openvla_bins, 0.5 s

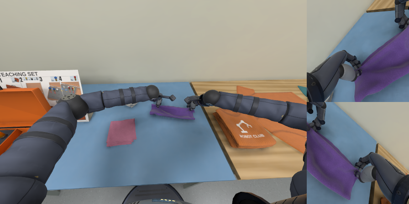R 242 47 672, -1 71 71, -5 -70 71, 0, tips 16 43 122, 24 56 124, 6 55 125, -10 43 56, -22 42 51. L 32 26 693, -1 71 70, -26 68 -69, 1, tips 16 -41 123, 23 -56 124, 6 -57 124, -10 -43 56, -22 -42 51. Base. Head -3 46. Camera 533, 0 -70 -72

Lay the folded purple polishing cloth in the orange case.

129 122 135 128 130 128 84 127 106 131 128 140 130 129 141 130 128 126 133 129 126 135 129 122 134 128 129 127 79 127 146 131 129 115 130 128 116 130 128 131 136 128 130 134 128 128 128 128 128
